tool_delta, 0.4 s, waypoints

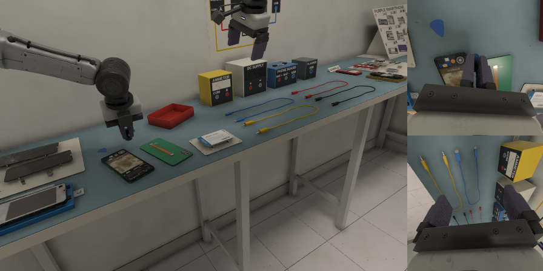R 111 105 746, -14 94 31, -53 -34 78, 94. L -247 281 619, -15 94 31, 90 0 43, 8. Base. Camera 1193, -4 45 89, 100 9 0

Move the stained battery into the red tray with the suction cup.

R500500500 L438473477485500541492 B500500500
